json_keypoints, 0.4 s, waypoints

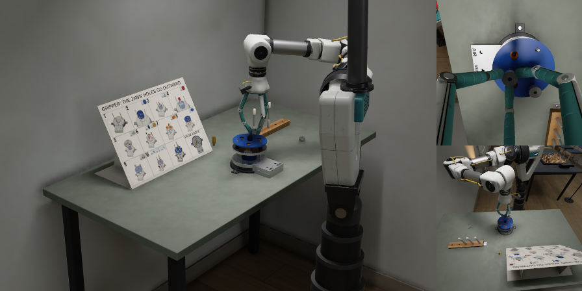R 377 -379 146, 0 0 -100, 62 -78 0, 19, tips 0 -16 198, 14 8 199, -14 8 198. Base. Camera -204 1749 1043, 29 -87 -40, -95 -32 1
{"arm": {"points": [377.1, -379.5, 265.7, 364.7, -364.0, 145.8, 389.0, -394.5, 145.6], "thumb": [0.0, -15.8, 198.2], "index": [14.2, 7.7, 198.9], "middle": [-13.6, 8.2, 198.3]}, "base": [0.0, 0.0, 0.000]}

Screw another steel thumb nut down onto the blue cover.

{"arm": {"points": [415.0, -368.4, 269.4, 402.6, -366.7, 149.4, 426.7, -370.7, 149.3], "thumb": [0.0, -8.3, 196.3], "index": [1.3, 0.6, 194.1], "middle": [-2.1, 3.0, 194.4]}}
